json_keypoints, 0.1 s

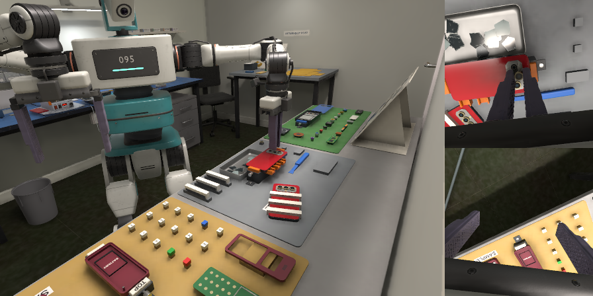R 522 -131 191, 0 0 -100, 0 100 0, 128. L 411 423 69, -1 0 -100, -58 81 1, 14. Camera 1133 40 417, -88 25 -40, 29 96 -5
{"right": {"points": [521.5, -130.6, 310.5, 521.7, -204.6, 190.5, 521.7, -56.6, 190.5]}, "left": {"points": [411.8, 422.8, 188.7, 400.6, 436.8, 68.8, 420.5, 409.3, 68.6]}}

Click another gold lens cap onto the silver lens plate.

{"right": {"points": [521.2, -130.9, 310.4, 521.3, -204.9, 190.4, 521.3, -56.9, 190.4]}, "left": {"points": [419.0, 419.2, 186.7, 412.8, 427.5, 66.7, 424.5, 411.3, 66.7]}}
